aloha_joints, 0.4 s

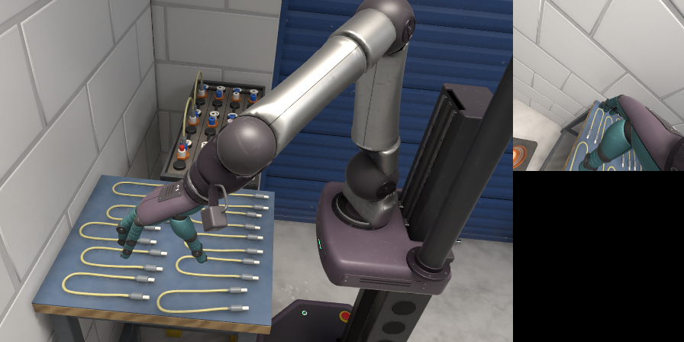R joints -25 13 27 93 -41 56 68, 453 320 271, 0 0 -100, 100 0 0, 96, tips 15 -12 123, 21 106 124, 4 106 125, -13 107 122, -28 104 102. Torso joints 652. Base. Camera 331 764 792, -1 -79 -61, -99 -5 9
[-0.438, 0.233, 0.464, 1.619, -0.720, 0.982, 1.181, 1.00, 0.015, -0.012, 0.123, 0.021, 0.106, 0.124, 0.004, 0.106, 0.125, -0.013, 0.107, 0.122, -0.028, 0.104, 0.102, 0.652, 0.000, 0.000, 0.000]

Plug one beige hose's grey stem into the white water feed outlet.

[-0.438, 0.232, 0.465, 1.619, -0.719, 0.983, 1.180, 0.95, 0.015, -0.012, 0.123, 0.018, 0.106, 0.124, 0.004, 0.075, 0.117, -0.013, 0.080, 0.119, -0.027, 0.091, 0.106, 0.652, 0.000, 0.000, 0.000]
